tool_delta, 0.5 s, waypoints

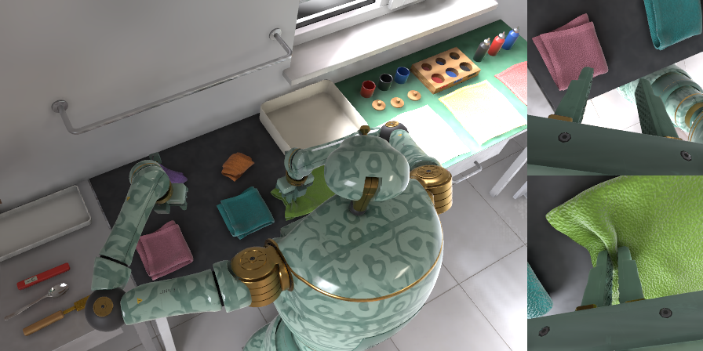R 183 1433 877, -1 100 0, 88 1 48, 8. L -165 1172 684, 16 95 25, 99 -14 -7, 45. Base. Camera 1451, 5 83 56, 100 -6 0

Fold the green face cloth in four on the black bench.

R500503496499500500496 L500500500 B500500500
